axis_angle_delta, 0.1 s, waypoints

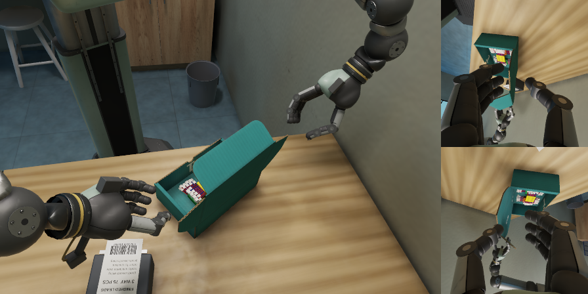R 627 -185 1026, 1 72 -70, -97 -17 -19, 36, tips 0 -28 145, 23 26 147, 0 26 147, -23 26 147. L 654 208 1031, -13 -54 -83, 99 0 -15, 35, tips 0 28 145, 23 -26 146, 0 -26 146, -23 -26 146. Base. Camera 868 -277 1515, -44 45 -77, 63 77 9

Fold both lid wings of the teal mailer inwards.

right position: 1.7 0.3 0.3; rotation: -0.53 0.73 -0.43 19.4; gripper: 3.6; thumb: 0.0 0.0 0.0; index: 0.0 0.0 0.0; middle: 0.0 0.1 0.0; ring: 0.0 0.0 0.0
left position: 0.0 0.1 0.0; rotation: 0.84 0.22 0.50 0.1; gripper: 3.6; thumb: 0.0 0.0 0.0; index: 0.0 -0.1 0.0; middle: 0.0 0.0 0.0; ring: 0.0 0.0 0.0
base: 0.0 0.0 0.0
